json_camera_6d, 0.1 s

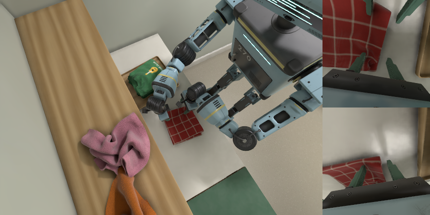R 28 39 1063, 27 26 93, -33 -88 34, 61. L 134 -1 1077, -20 39 90, -33 -89 32, 60. Base. Camera 1044, 0 -35 -94
{"right": {"position": [0.028, 0.039, 1.063], "rotation": [-0.907, 0.392, 0.152, -0.325, -0.884, 0.336], "gripper": 0.061}, "left": {"position": [0.134, -0.001, 1.077], "rotation": [-0.922, 0.236, -0.307, -0.333, -0.888, 0.317], "gripper": 0.060}, "base": [0.000, 0.000, 0.000]}

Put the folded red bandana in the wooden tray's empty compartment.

{"right": {"position": [0.027, 0.043, 1.074], "rotation": [-0.908, 0.392, 0.146, -0.326, -0.881, 0.343], "gripper": 0.061}, "left": {"position": [0.131, 0.003, 1.088], "rotation": [-0.922, 0.236, -0.307, -0.333, -0.889, 0.315], "gripper": 0.060}, "base": [0.000, 0.000, 0.000]}
